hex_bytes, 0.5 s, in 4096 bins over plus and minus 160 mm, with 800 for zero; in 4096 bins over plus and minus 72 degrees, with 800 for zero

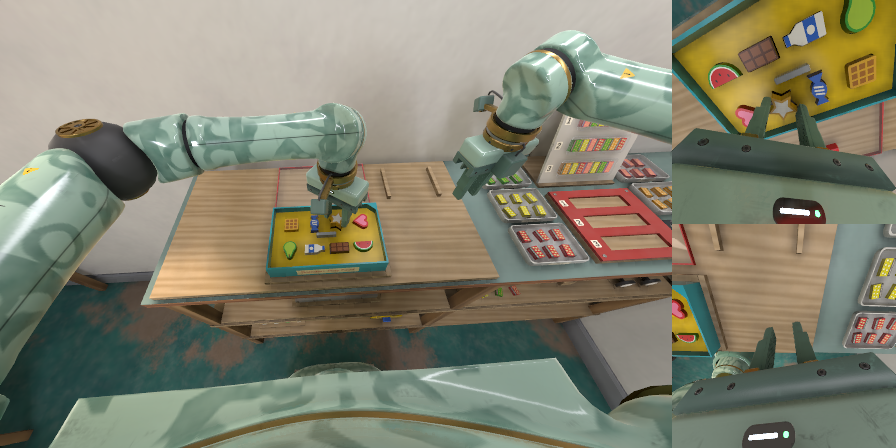R 267 340 313, 0 100 0, 95 0 32, 25. L 1 409 296, 0 100 0, -84 0 54, 36. Base. Camera 487, 0 83 56, 100 0 0

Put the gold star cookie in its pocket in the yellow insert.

800800800800800800C628007F787780080080FB84800800800
